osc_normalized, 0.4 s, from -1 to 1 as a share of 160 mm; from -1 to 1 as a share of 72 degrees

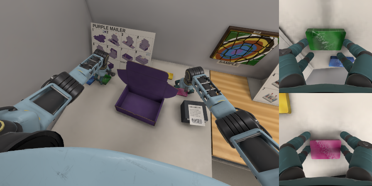R 615 -158 839, 26 -1 -97, -6 -100 0, 64, tips 19 -40 132, 19 40 131, -19 44 131, -19 -44 131. L 580 391 839, 6 24 -97, -97 25 0, 72, tips 18 44 131, 19 -44 131, -19 -36 131, -19 36 131. Base. Head 13 59. Camera 118 16 1516, 50 12 -86, 23 -97 0

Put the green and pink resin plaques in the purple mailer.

[0.000, 0.000, 0.000, 0.000, 0.000, 0.000, -0.16, 0.000, 0.000, 0.000, 0.000, 0.000, 0.000, 0.000, -0.013, 0.000, 0.000, 0.016, 0.003, -0.083, -0.030, 0.133, 0.000, 0.000, 0.000, 0.01, 0.000, -0.017, 0.000, 0.000, 0.010, 0.000, 0.000, 0.007, -0.003, 0.000, -0.007, -0.003, 0.000, 0.000, 0.000, 0.000, 0.000]
